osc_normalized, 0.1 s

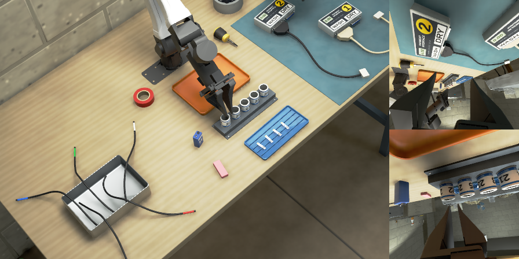R 374 -344 75, 82 -7 -57, 8 100 0, 16. L 220 73 129, 32 -51 -80, 93 31 17, 75. Camera 1232 -1024 1538, -49 32 -81, 66 75 -10

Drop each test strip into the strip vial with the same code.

[0.071, 0.080, 0.022, 0.002, 0.077, 0.015, 0.58, 0.000, 0.000, 0.000, 0.000, 0.000, 0.000, -1.00]
